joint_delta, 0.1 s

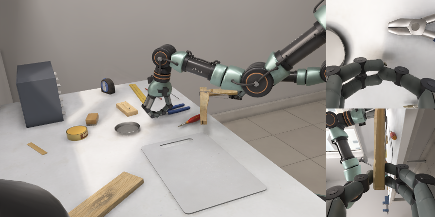R joints -5 -3 92 88 -78 88, 439 8 817, 21 98 1, -1 1 -100, 9, tips 0 -14 145, 12 12 146, -12 11 146. L joints 41 4 66 3 -95 50, 661 279 792, 20 2 -98, -60 -79 -14, 0, tips 0 6 128, 12 -4 130, -12 -4 130. Torso joints 633. Camera 149 1296 1302, 39 -83 -39, -91 -41 -6

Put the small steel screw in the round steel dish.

R500500499502500498491t500525486i500482492m500483493 L515531462520575513500t500498499i500502499m500501499
